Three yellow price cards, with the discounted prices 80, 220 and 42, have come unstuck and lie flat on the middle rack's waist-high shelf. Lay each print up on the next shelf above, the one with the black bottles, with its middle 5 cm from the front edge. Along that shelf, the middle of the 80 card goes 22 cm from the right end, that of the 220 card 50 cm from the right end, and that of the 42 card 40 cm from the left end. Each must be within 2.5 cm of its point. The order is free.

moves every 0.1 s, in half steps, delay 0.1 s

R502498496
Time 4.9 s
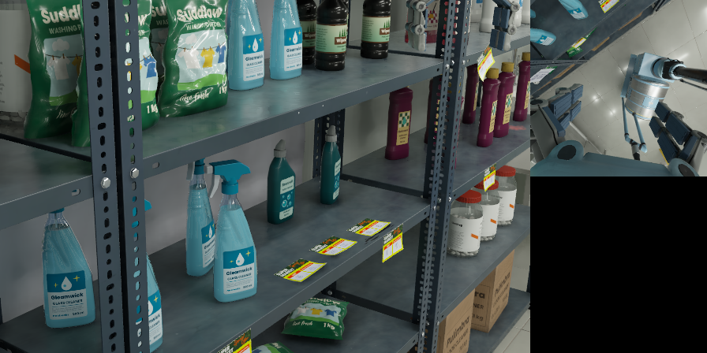C519 R575545542500600499599500515120

R500506504
R500516516502496500500
R498534540504492502500
R498552562506490504500
R498564578506488504500
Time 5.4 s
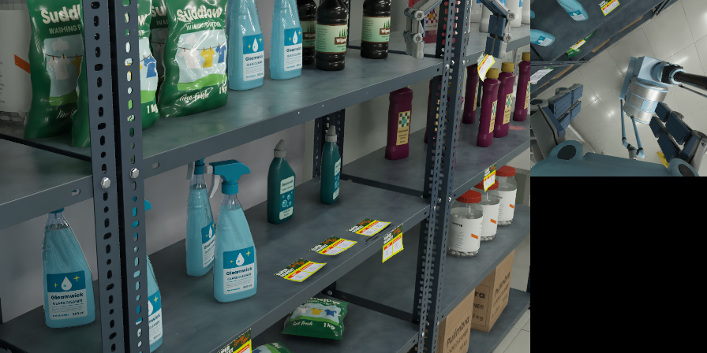C519 R575551550499600501598501519120

R501570582506486504500
R499570584508486504500
R501570584508486506500
R499570584508488506500
R501570586510488506500
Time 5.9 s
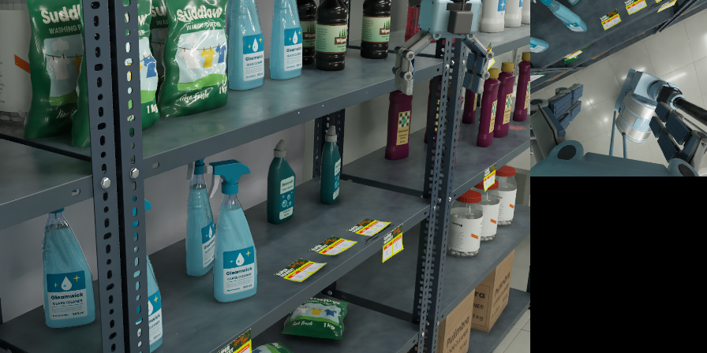C519 R575570572495600506595503531120

R497570584510486504500
R499570584508486504500
R499570586508486504500
R499570586510486506500
R499570584510486506500
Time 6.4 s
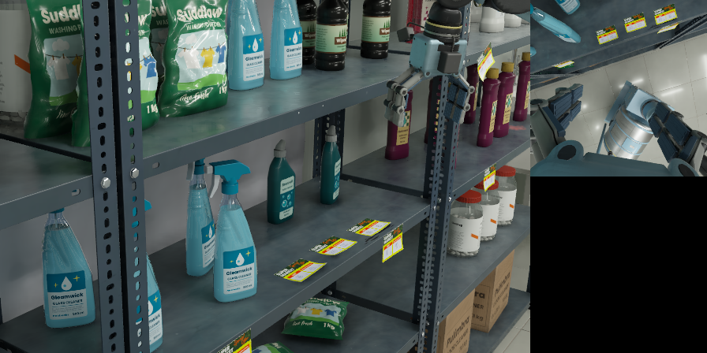C519 R574588595490599511590505543120

R499570584510486504500
R499570584508486504500
R497570584508488504500
R499568586508488504500
R497568586510486504500
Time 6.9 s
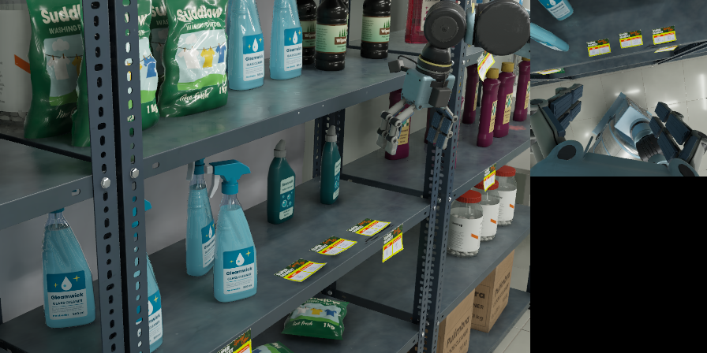C519 R574607618484598515584505554120

R499570584510486504500
R497570584510486504500
R497568586508486506500
R497568586508488504500
R499568586508488504500
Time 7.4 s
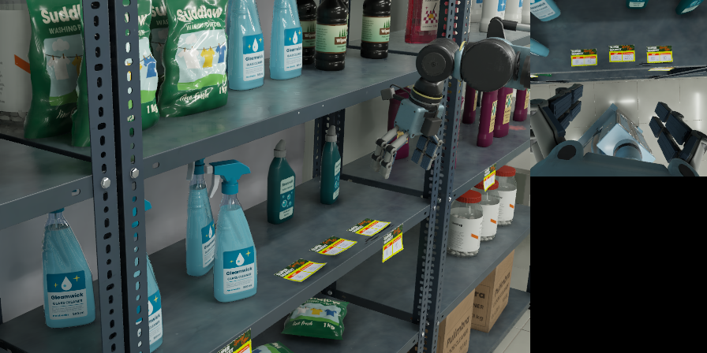C519 R573626641478596519576505565120

R497568586510486504500
R497568586510486504500
R497568584508488504500
R497568586508488504500
R499568586508488504500
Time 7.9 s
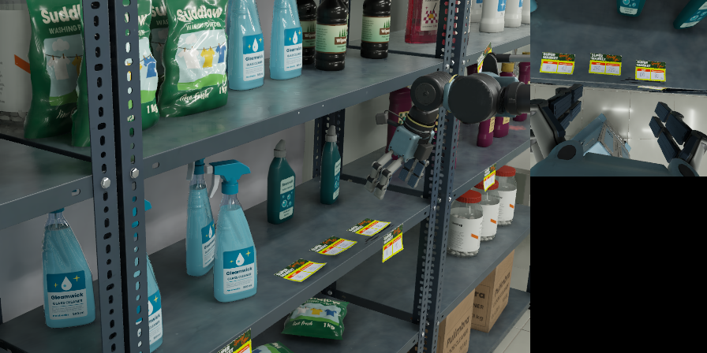C519 R573644663472594522568503574120

R499568588508488504500
R501568586508488504500
R501566586506490504500
R503564584506490502500
R502552570506492502500
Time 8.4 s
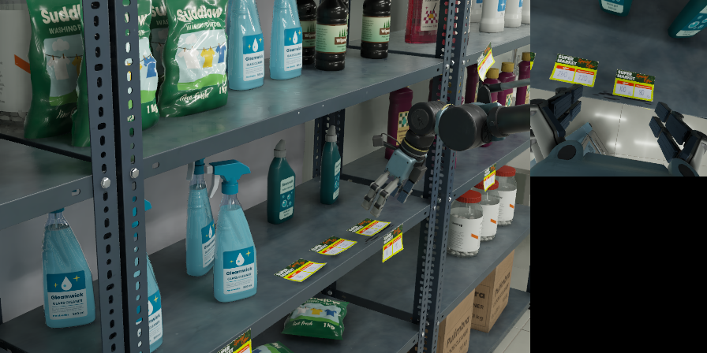C519 R573663686466591523559501581120

R502536546
R500518524502498500500
hold
R500498500
hold
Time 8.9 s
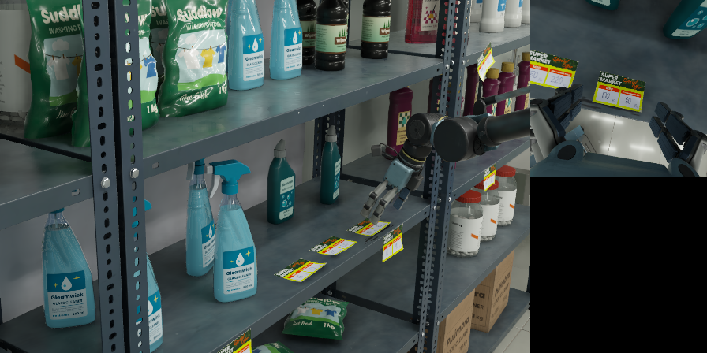C519 R574668693465591524557501582120

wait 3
R500494496
hold
R500496496
hold
hold
R488524508504502498500
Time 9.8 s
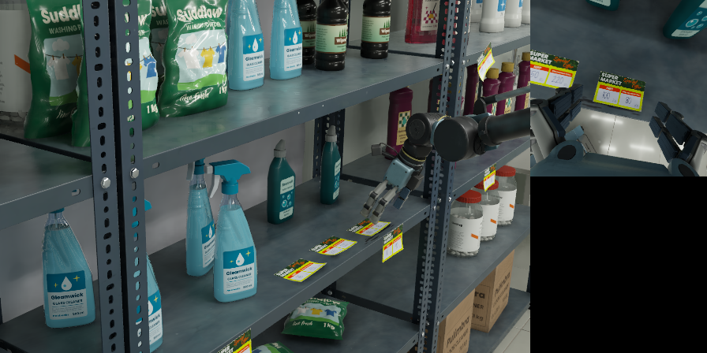C519 R574668693465591524557500582120

R478546516
R480548514504502498500
R494530504
R500512498
hold
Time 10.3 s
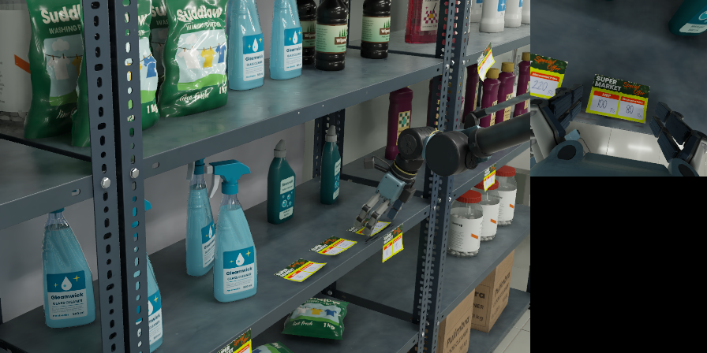C519 R571677696467590527558498581120

hold
R500498498500500500483
hold
hold
hold
hold
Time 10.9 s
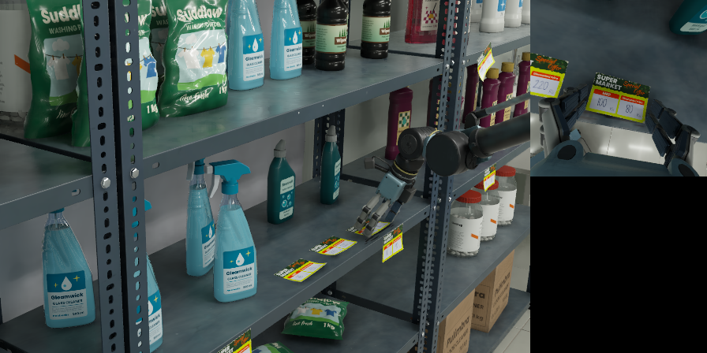C519 R571677695467591526558498581108

hold
R500490500
R500472500
R500464498
hold
R500492498
